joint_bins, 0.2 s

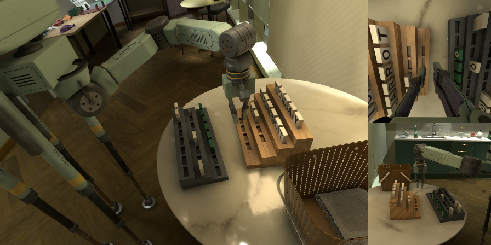R joints -43 103 84 101 77 93 33, 721 -77 900, 1 0 -100, -100 4 -1, 17. Torso joints 618. Base. Camera 596 -577 1346, -9 75 -65, 98 -6 -19

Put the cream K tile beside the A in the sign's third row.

130 132 122 150 121 127 98 37 128 128 128 128
